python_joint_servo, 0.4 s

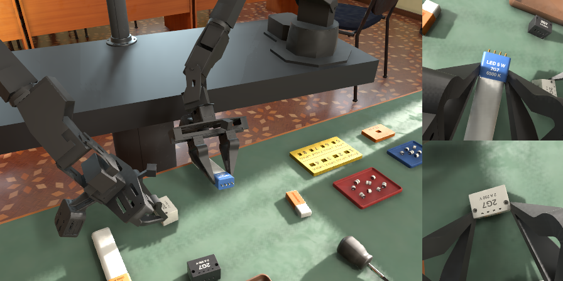R joints 39 47 86 48 40 83, 414 -60 24, -10 53 -84, 98 18 0, 44. L joints 63 42 96 -68 41 -58, 400 70 52, 68 -2 -73, 6 -99 8, 31. Camera 921 -140 514, -78 29 -56, 35 94 -1
right.servo_j([0.679, 0.827, 1.495, 0.829, 0.704, 1.446])
right.gripper.move(0.044)
left.servo_j([1.101, 0.729, 1.680, -1.183, 0.707, -1.012])
left.gripper.move(0.031)

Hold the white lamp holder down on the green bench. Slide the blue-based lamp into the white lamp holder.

right.gripper.move(0.039)
left.servo_j([1.005, 0.649, 1.837, -1.587, 0.338, -1.075])
left.gripper.move(0.026)
